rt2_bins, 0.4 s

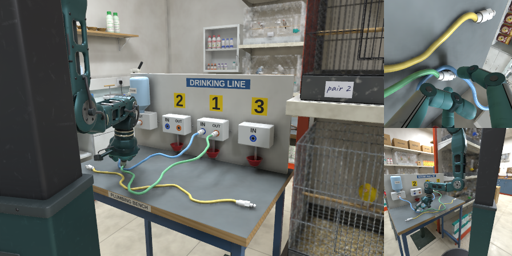R 398 71 891, 57 38 -73, 67 31 68, 37, tips 0 30 107, 22 13 152, -22 13 152. Base. Camera -443 -371 1236, 95 21 -24, 21 -98 -2

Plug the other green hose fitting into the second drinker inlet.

0 124 126 118 157 144 114 191 128 128 128 128 128 128 128 128 128 128 128 128
